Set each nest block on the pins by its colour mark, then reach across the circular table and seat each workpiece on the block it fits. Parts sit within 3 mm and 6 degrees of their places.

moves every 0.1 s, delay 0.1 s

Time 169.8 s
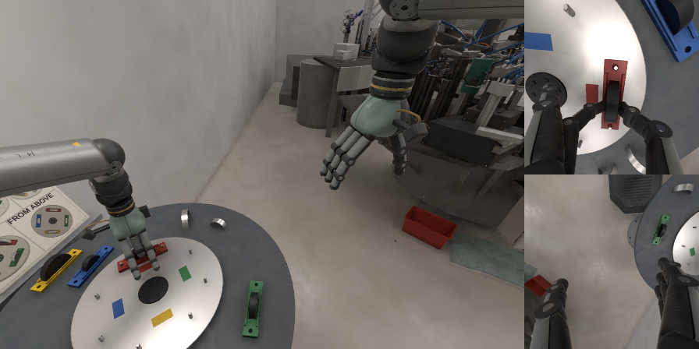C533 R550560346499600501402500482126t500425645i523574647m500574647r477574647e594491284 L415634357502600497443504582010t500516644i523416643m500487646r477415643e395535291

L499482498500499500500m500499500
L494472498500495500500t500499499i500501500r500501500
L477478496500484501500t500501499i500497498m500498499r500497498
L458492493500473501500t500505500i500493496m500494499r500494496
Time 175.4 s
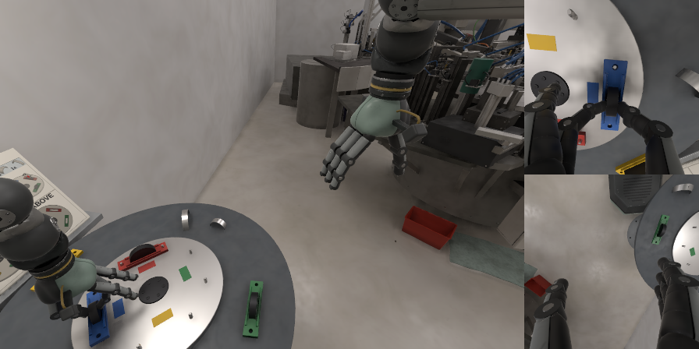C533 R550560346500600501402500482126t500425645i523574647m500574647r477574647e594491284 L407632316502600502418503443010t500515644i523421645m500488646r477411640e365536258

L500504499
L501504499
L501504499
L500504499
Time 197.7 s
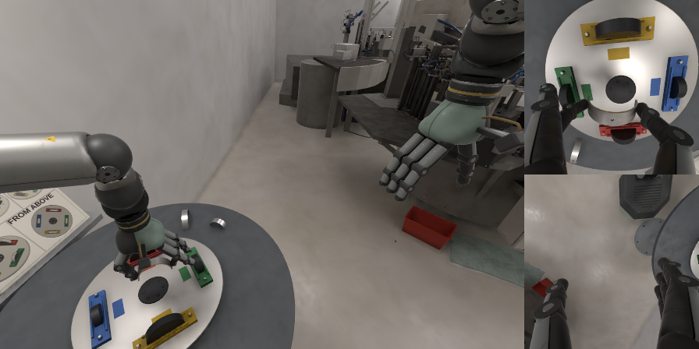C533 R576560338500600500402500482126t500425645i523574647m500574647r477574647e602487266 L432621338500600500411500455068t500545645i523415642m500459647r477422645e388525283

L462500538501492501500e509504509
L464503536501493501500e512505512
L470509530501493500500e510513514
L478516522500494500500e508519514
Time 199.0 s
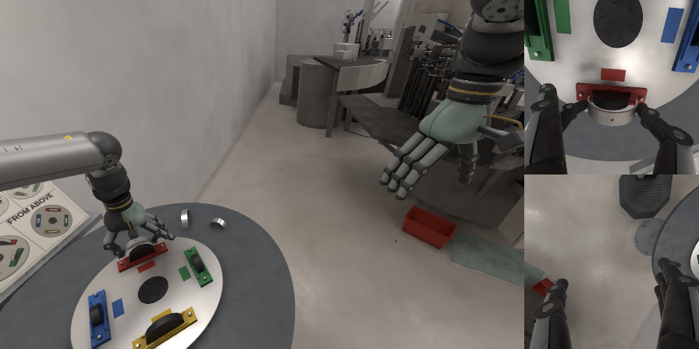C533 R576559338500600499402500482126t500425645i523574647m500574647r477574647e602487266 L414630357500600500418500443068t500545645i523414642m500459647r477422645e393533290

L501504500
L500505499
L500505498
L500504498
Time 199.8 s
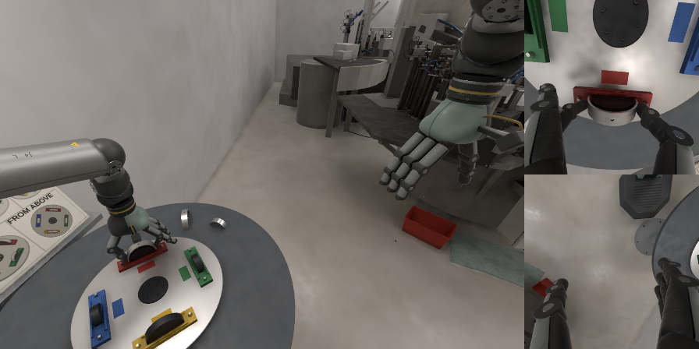C533 R576559338500600499402500482126t500425645i523574647m500574647r477574647e602487266 L415634358501600499418500443068t500545645i523414642m500459647r477422645e393536291

L499504499
L499504499
L500504499
L500504499
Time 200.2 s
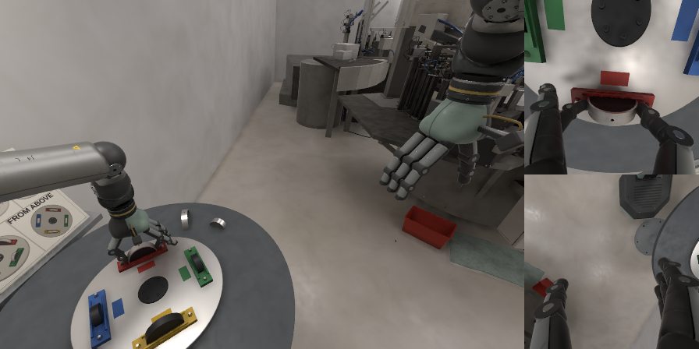C533 R576559338500600500402500482126t500425645i523574647m500574647r477574647e602487266 L415636358501600499418500443068t500545645i523414642m500459646r477422645e393537291

L500504499
L500499499
hold
hold
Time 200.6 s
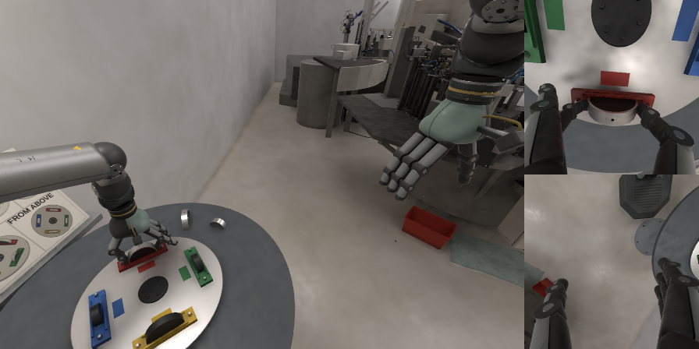C533 R576559338500600499402500482126t500425645i523574647m500574647r477574647e602487266 L415636358501600499418500443068t500545645i523414642m500459646r477422645e393537291

hold
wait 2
L500501499t500492499i500498499m500511499
Lt500498500i500499500m500503500
Lt500501500m500499500
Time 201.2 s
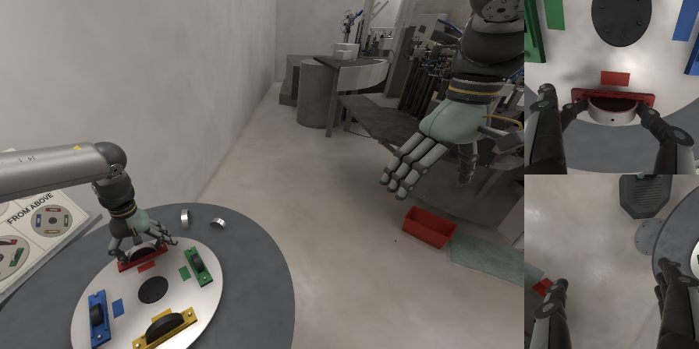C533 R576559338500600500402500482126t500425645i523574647m500574647r477574647e602487266 L415636358501600499418500443070t500546645i523414642m500458646r477422645e393537291

L499499499i500501500
L499496498t500501500m500499500
L500491498t500502500m500499500
L500481499t500504500i500496497m500496500r500498499
L502472498500502500500i500494496m500495500r500491495
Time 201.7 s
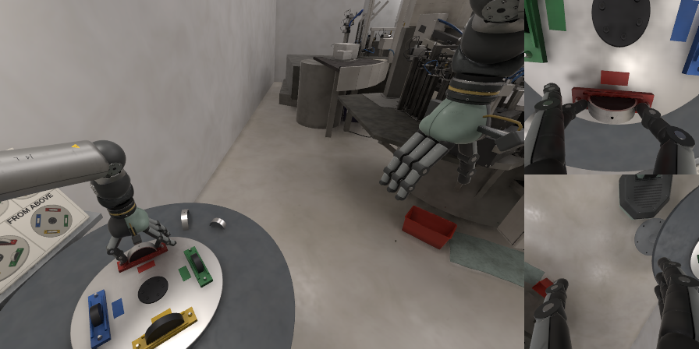C533 R576559338500600499402500482126t500425645i523574647m500574647r477574647e602487266 L415632358501600499418500443073t500547645i523419645m500456646r477422645e393535290

L514471496500512500500i500488492r500486492
L530478493500523500500i500479485m500503500r500478485
L543489492500531500500t500498500m500505500
L551497491500536500500t500499500m500505500r500489492e523488509
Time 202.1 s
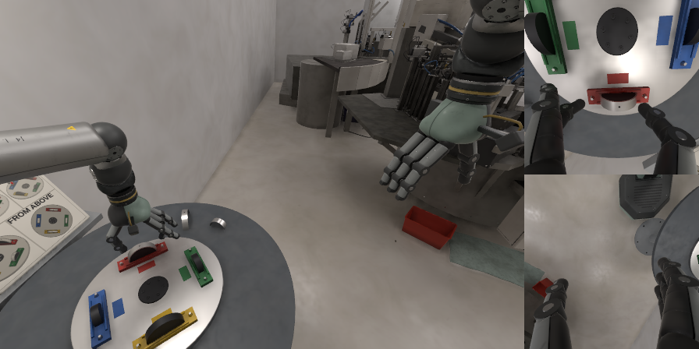C533 R576559338500600500402500482126t500425645i523574647m500574647r477574647e602487266 L426623356501600499404501471076t500550645i523404635m500456646r477402632e397529291

L553503490500538500500t500498500m500505500
L553504489501539500500t500495500m500505500
L553504489501538500500t500492500i500499499
L552503489500537500500t500499500m500503500
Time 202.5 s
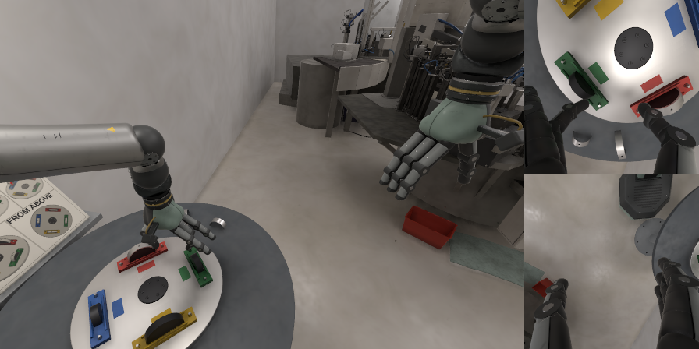C533 R576559338500600499402500482126t500425645i523574647m500574647r477574647e602487266 L446624352500600499402500521069t500547645i523398630m500460646r477397629e407525295

L552504490500537500500t500496500i500501501m500509499r500503502
L549504490501535500500t500499500i500499499m500501500r500499500e534494509
L544503491501532499500t500495500r500499499
L537502492500527499500m500496501
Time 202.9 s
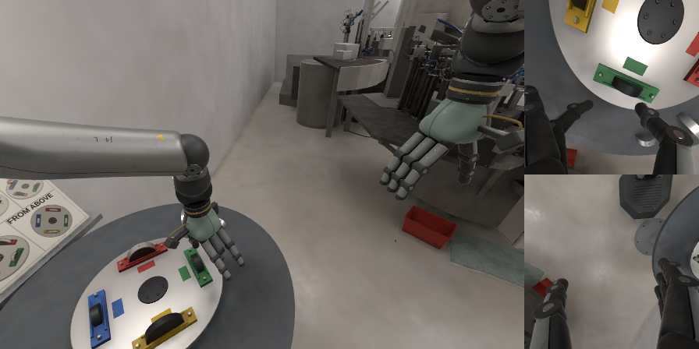C533 R576559338500600499402500482126t500425645i523574647m500574647r477574647e602487266 L468626348499600500428500569061t500544645i523399630m500465646r477399630e422523299

L527502494500520500500i500498498
L518501496500514500500m500499500
L509500497500507499500
hold
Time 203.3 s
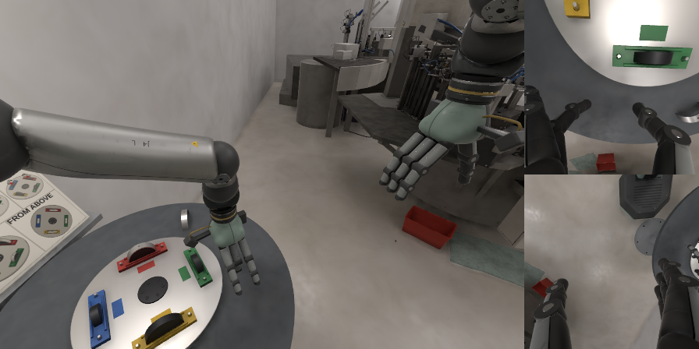C533 R576559338500600499402500482126t500425645i523574647m500574647r477574647e602487266 L479627346500600499450500587060t500540645i523399631m500462647r477397629e428522300

L499499499501500500500
hold
L500499499500500500500
hold
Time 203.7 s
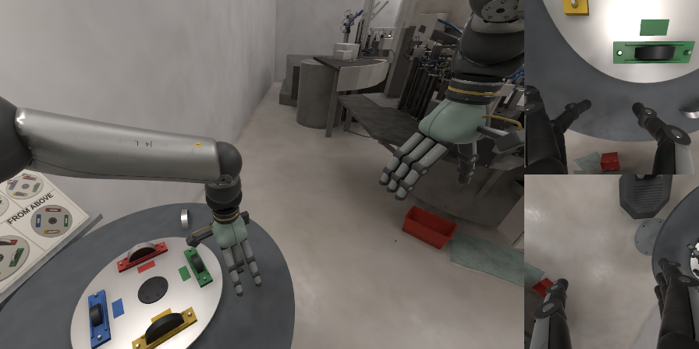C533 R576559338500600499402500482126t500425645i523574647m500574647r477574647e602487266 L480627346500600500450500587060t500540645i523399631m500462647r477397629e429522300

hold
hold
B502496504
B505489511
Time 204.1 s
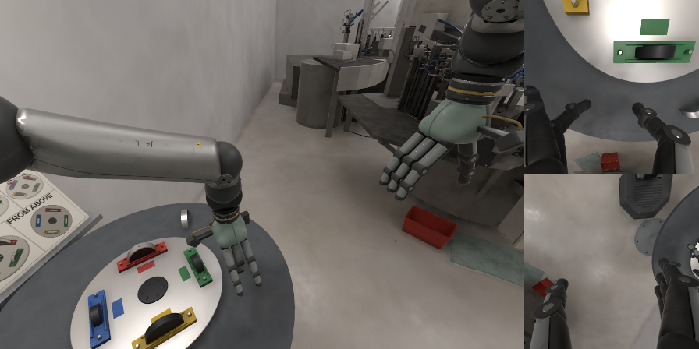C533 R576559338500600500402500482126t500425645i523574647m500574647r477574647e602487267 L480627346500600500450500587060t500540645i523399631m500462647r477397629e429522301

B509480520
B513472527
L501500500 B517465535
B521459541
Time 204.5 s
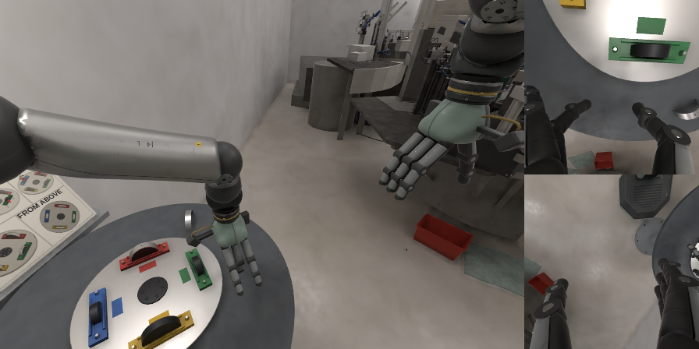C533 R576559338500600500402500482126t500425645i523574647m500574647r477574647e602487267 L480627347500600500450500587060t500540645i523399631m500462647r477397629e429523301

B524453547
B527448553
B528446556
B530442559
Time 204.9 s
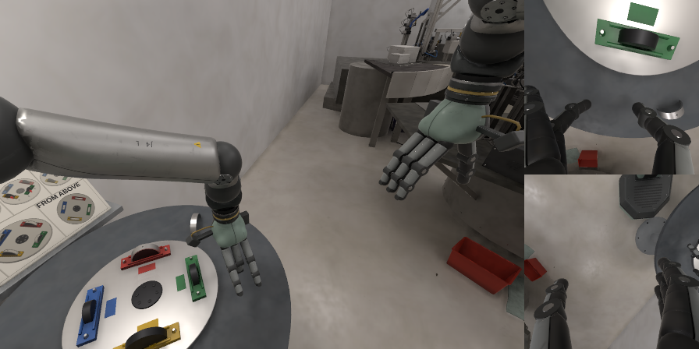C533 R576559338500600499402500482126t500425645i523574647m500574647r477574647e602487267 L480627346500600500450500587060t500540645i523399631m500462647r477397629e428522301

B531439561
B531439562
B532439563
B531441561
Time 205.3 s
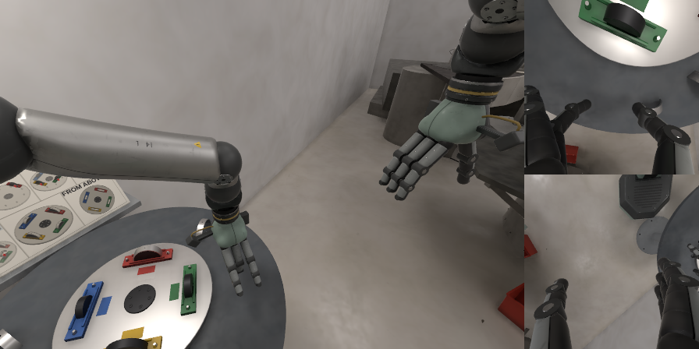C533 R576560338500600499402500482126t500425645i523574647m500574647r477574647e601487267 L479627346500600500450500587060t500540645i523399631m500462647r477397629e428522300

B530442559
B528446555
B526450551
B523455546
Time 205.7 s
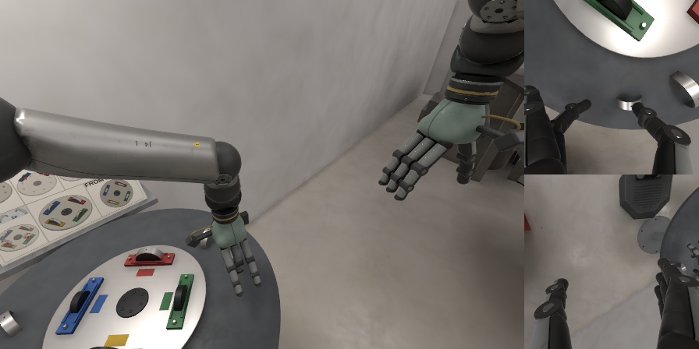C533 R576560338500600499402500482126t500425645i523574647m500574647r477574647e601487266 L479627346500600500450500587060t500540645i523399631m500462647r477397629e427522300

B519460540
B516466534
B512475525
B509482518
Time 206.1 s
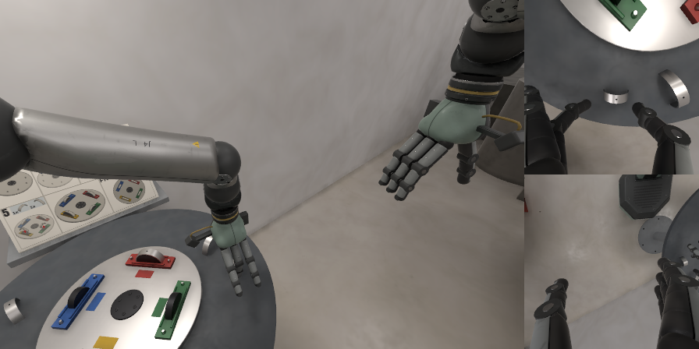C533 R576560338500600499402500482126t500425645i523574647m500574647r477574647e600487264 L479627346500600500450500587060t500540645i523399631m500462647r477397629e427522299

B505490510
hold
hold
hold
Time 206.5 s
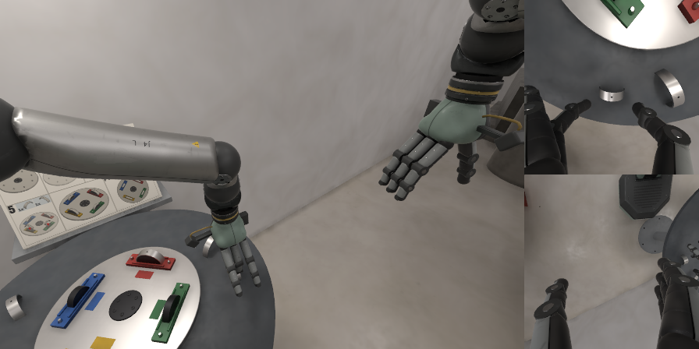C533 R576559338500600499402500482126t500425645i523574647m500574647r477574647e602487266 L479627346500600500450500587060t500540645i523399631m500462647r477397629e428522300

hold
hold
hold
hold
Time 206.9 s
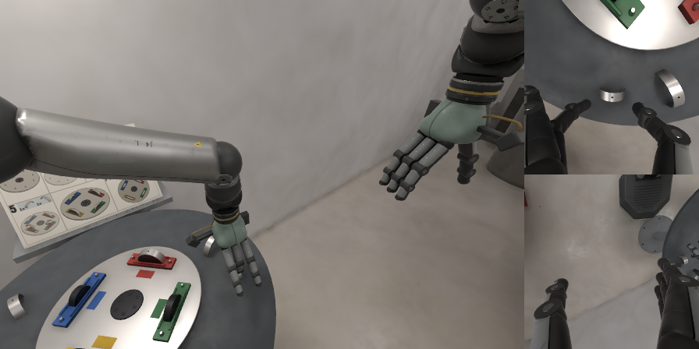C533 R576560338500600499402500482126t500425645i523574647m500574647r477574647e602487266 L480627346500600500450500587060t500540645i523399631m500462647r477397629e428522300

hold
L500508499
L501518500
L501526501
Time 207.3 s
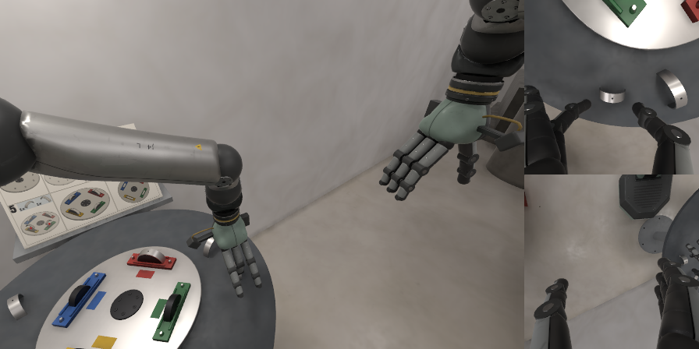C533 R576559338500600500402500482126t500425645i523574647m500574647r477574647e602487267 L480631346500600500450500587060t500540645i523399631m500462647r477397629e429525302

L501527501
L500522499
R499499498 L500515498
L499507498
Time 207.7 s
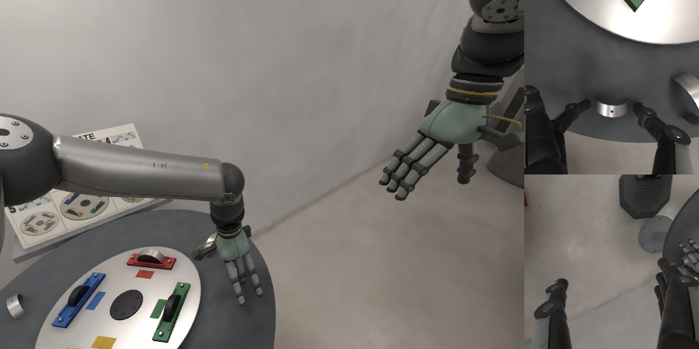C533 R576559338500600499402500482126t500425645i523574647m500574647r477574647e602487266 L480641346500600499450500587060t500540645i523399631m500462647r477397629e430531304

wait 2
Lt500498500i500498498m500502500
Lt500495500m500505500
hold
Lt500495500i500498498m500505500
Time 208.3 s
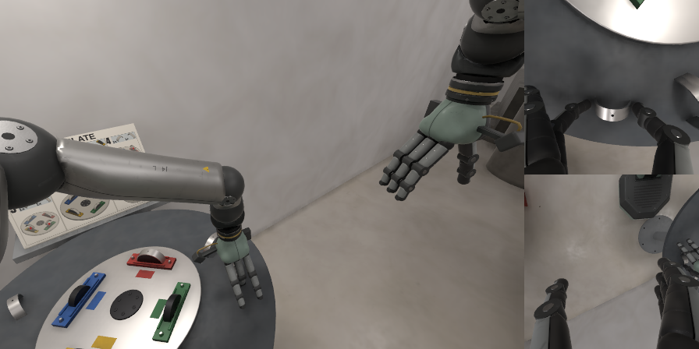C533 R576560338500600499402500482126t500425645i523574647m500574647r477574647e602487266 L480642346500600500450500587056t500538645i523399631m500464647r477397629e430532304

Lt500495500m500505500
Lt500495500m500505500
Lt500498500m500503500
Lt500495499i500499499m500509499r500503503
Lt500491498i500503502m500514497r500506505
Li500506505m500516496
